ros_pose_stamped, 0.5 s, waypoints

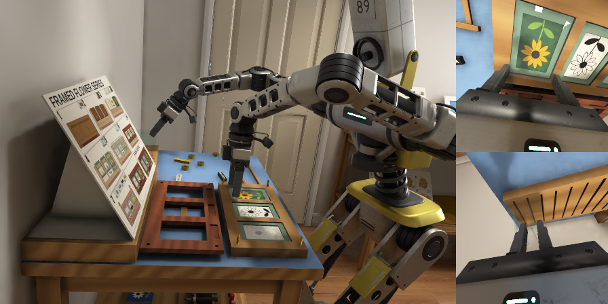R 592 -495 88, 56 -11 -82, 19 98 0, 20. L 427 -71 41, 5 6 -100, 24 97 7, 84. Base. Camera 783 739 403, -36 -89 -28, -93 34 10
right_pose: {position: {x: 0.5924, y: -0.4946, z: 0.0877}, orientation: {x: 0.092, y: 0.949, z: -0.029, w: 0.299}}
right_gripper: {position: 0.0199}
left_pose: {position: {x: 0.4273, y: -0.0714, z: 0.0409}, orientation: {x: 0.124, y: 0.992, z: 0.032, w: 0.020}}
left_gripper: {position: 0.0839}
base: {forward: 0.0000, left: 0.0000, turn_left: 0.000}

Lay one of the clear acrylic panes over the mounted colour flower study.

right_pose: {position: {x: 0.5966, y: -0.4957, z: 0.0829}, orientation: {x: 0.092, y: 0.949, z: -0.029, w: 0.300}}
left_pose: {position: {x: 0.4261, y: -0.0719, z: 0.0358}, orientation: {x: 0.124, y: 0.992, z: 0.003, w: 0.017}}
left_gripper: {position: 0.0781}
